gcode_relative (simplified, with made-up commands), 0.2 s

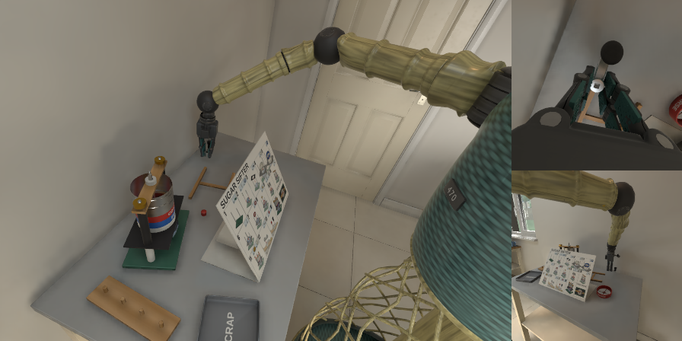R 857 -461 72, 0 0 -100, -98 -19 0, 20. Base. Camera 488 408 720, 12 -78 -61, -96 -26 14

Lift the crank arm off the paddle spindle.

G91 G1 X1.0 Y-7.1 Z-29.4 A-0.1 B0.1 C-0.3 S0.0
